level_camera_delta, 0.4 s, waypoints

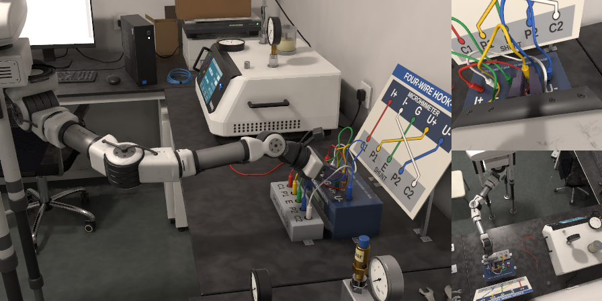R 303 658 1244, 87 47 14, 17 -1 -99, 11. Camera 804, 0 42 91, 100 1 0

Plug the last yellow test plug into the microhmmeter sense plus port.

R501510500500500500489
